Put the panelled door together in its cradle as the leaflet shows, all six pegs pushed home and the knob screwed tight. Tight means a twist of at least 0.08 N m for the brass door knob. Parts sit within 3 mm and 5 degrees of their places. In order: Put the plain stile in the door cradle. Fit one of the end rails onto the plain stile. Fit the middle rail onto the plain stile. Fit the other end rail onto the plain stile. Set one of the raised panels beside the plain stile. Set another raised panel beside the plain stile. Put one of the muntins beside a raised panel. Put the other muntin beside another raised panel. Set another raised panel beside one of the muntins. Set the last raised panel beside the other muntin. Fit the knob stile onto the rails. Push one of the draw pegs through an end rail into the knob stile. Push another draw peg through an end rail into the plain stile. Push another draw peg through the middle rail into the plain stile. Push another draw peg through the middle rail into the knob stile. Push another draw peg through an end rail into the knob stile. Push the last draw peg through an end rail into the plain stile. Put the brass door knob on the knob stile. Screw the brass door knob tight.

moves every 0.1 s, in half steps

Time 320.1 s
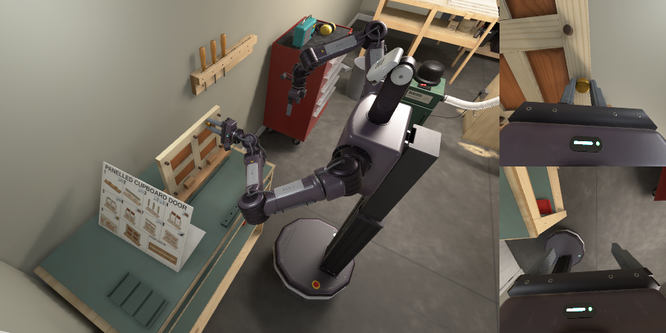C549 R567710529500600500550500587110e638615535 L462692473413499549515404524027e513682361

L502500499410498553500
L503498497408498552500
L501498498408498552500e487448511
L501500498408498552500
L501500496408498550500
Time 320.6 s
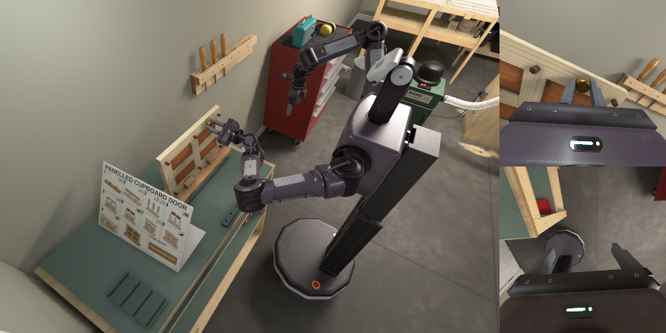C549 R567710529500600500550500587110e638616535 L462692473413498550548473583027e509668364

L503500497408498550500
L502498499410498553500e493442525
L501498498410498553500
L501498498410498553500
L503498497410498553500
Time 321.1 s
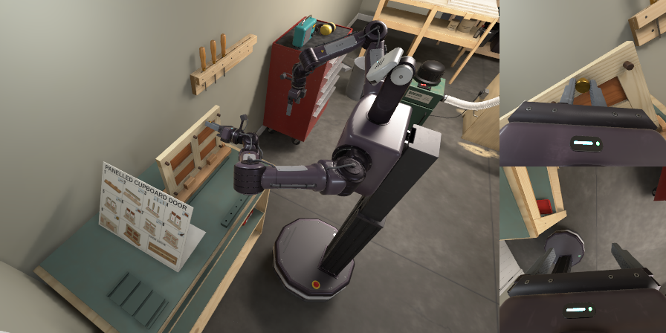C549 R567710529500600500550500587110e638615535 L462692473413499549536568564027e508652369

L503498497410498553500
L502498499410498553500
L502498499410498551500e516436535
L502498499415498548500e519436538
L503498497447500529500
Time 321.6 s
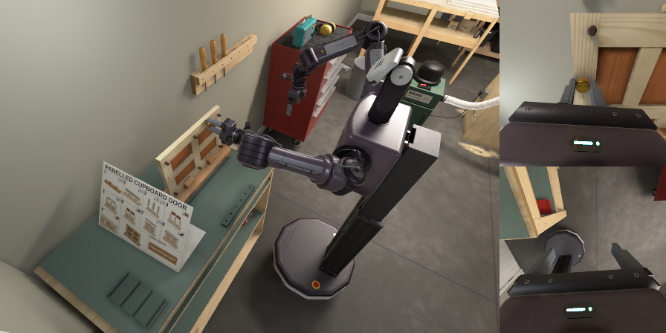C549 R567710529500600500550500587110e638615535 L462692473413499549490598485027e511633379

hold
hold
L501498498502500501500
hold
hold
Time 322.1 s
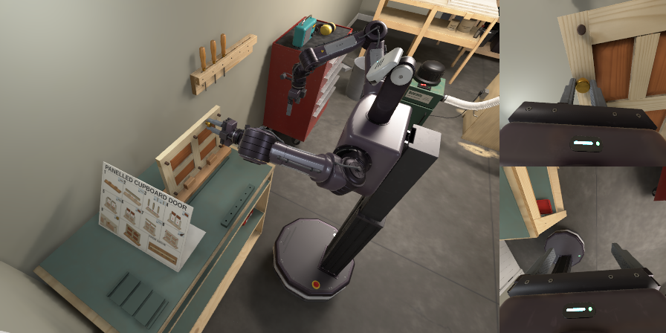C549 R567710529500600500550500587110e638615535 L462692473413499549486597478027e512632380

L501498496500500500512
hold
hold
hold
hold
L502498499
